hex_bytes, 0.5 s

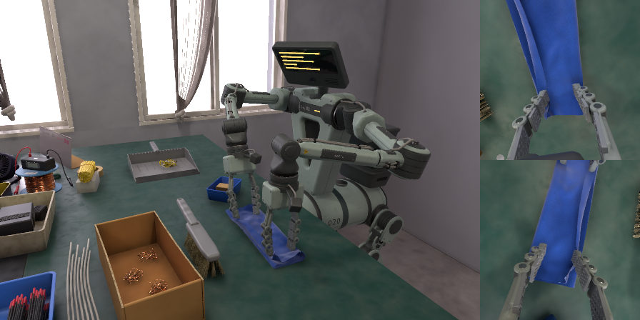R 17 460 898, 13 93 -34, -91 -2 -42, 54. L 97 461 719, -1 100 -1, 91 1 41, 54. Camera 1244, 0 32 95, 100 0 0

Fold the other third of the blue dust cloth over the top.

80484580A80980C8156DD8027B780C7FD80A7FF716
